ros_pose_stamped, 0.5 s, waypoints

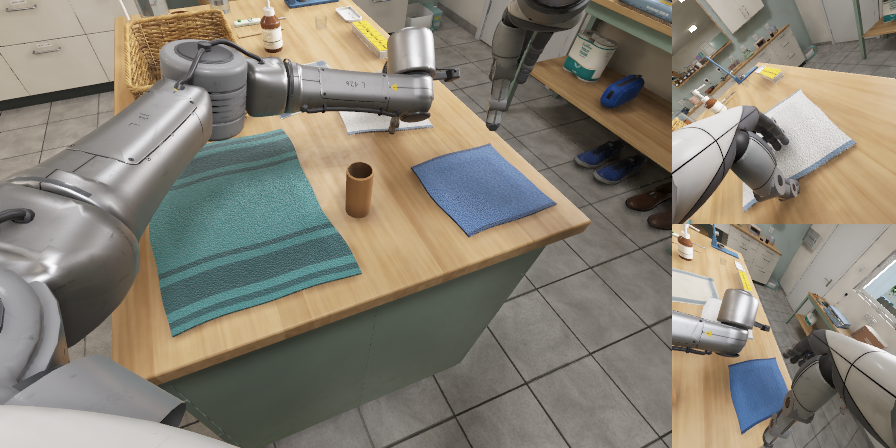R 623 20 246, 0 0 -100, 100 0 0, 104, tips 9 -10 133, 25 112 135, 7 113 135, -11 113 131. L 842 215 21, 4 2 -100, -84 -54 -5, 55, tips 13 -15 134, 24 -86 135, 6 -86 136, -11 -87 131. Camera 128 32 511, 59 26 -77, 41 -91 0
right_pose: {position: {x: 0.6226, y: 0.0200, z: 0.2456}, orientation: {x: -0.707, y: -0.707, z: 0.001, w: 0.000}}
right_gripper: {position: 0.1037}
right_thumb: {thumb_x: 0.0088, thumb_y: -0.0099, thumb_z: 0.1331}
right_index: {index_x: 0.0249, index_y: 0.1122, index_z: 0.1349}
right_middle: {middle_x: 0.0065, middle_y: 0.1127, middle_z: 0.1354}
right_ring: {ring_x: -0.0114, ring_y: 0.1131, ring_z: 0.1314}
left_pose: {position: {x: 0.8418, y: 0.2153, z: 0.0211}, orientation: {x: -0.876, y: 0.481, z: -0.013, w: 0.021}}
left_gripper: {position: 0.0550}
left_thumb: {thumb_x: 0.0128, thumb_y: -0.0152, thumb_z: 0.1342}
left_index: {index_x: 0.0245, index_y: -0.0863, index_z: 0.1354}
left_middle: {middle_x: 0.0064, middle_y: -0.0865, middle_z: 0.1358}
left_ring: {ring_x: -0.0112, ring_y: -0.0875, ring_z: 0.1313}

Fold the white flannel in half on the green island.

right_pose: {position: {x: 0.6221, y: 0.0198, z: 0.2460}, orientation: {x: -0.707, y: -0.707, z: 0.001, w: 0.000}}
left_pose: {position: {x: 0.8417, y: 0.2160, z: 0.0085}, orientation: {x: -0.876, y: 0.481, z: -0.013, w: 0.022}}
left_gripper: {position: 0.0553}
left_thumb: {thumb_x: 0.0129, thumb_y: -0.0148, thumb_z: 0.1342}
left_index: {index_x: 0.0248, index_y: -0.0865, index_z: 0.1358}
left_middle: {middle_x: 0.0064, middle_y: -0.0864, middle_z: 0.1358}
left_ring: {ring_x: -0.0112, ring_y: -0.0873, ring_z: 0.1313}
